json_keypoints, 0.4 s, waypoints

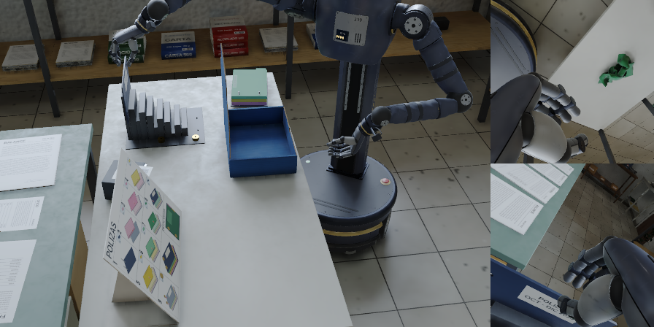R 648 -652 1082, 18 -10 -98, 49 -85 17, 18, tips 15 30 124, 21 63 125, 4 63 125, -13 64 122, -28 66 110. L 389 42 737, 33 -92 -21, 7 -20 98, 24, tips 15 -28 124, 21 -66 125, 4 -66 125, -12 -67 122, -28 -69 109. Base. Camera 2092 494 2046, -71 -34 -62, -42 91 -2
{"right": {"points": [627.2, -640.2, 1199.0, 639.1, -635.9, 1078.2, 657.7, -668.2, 1084.8], "thumb": [15.1, 30.2, 123.9], "index": [20.5, 62.9, 125.2], "middle": [3.9, 63.2, 125.2], "ring": [-12.8, 64.0, 122.0], "little": [-27.7, 65.5, 109.6]}, "left": {"points": [349.6, 152.5, 761.8, 390.6, 37.6, 758.1, 387.6, 46.3, 715.3], "thumb": [15.3, -27.6, 123.9], "index": [20.8, -66.4, 125.1], "middle": [3.9, -66.4, 125.3], "ring": [-12.3, -66.6, 121.8], "little": [-27.9, -69.2, 108.7]}, "base": [0.0, 0.0, 0.000]}

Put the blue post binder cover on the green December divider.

{"right": {"points": [627.2, -641.9, 1166.5, 639.0, -637.7, 1045.6, 657.6, -670.1, 1052.3], "thumb": [15.2, 30.0, 123.9]}, "left": {"points": [349.6, 152.3, 762.1, 390.6, 37.4, 758.4, 387.6, 46.1, 715.4], "thumb": [15.4, -27.4, 124.0], "index": [20.7, -66.5, 125.1], "ring": [-12.2, -66.6, 121.8], "little": [-28.0, -69.2, 108.7]}}
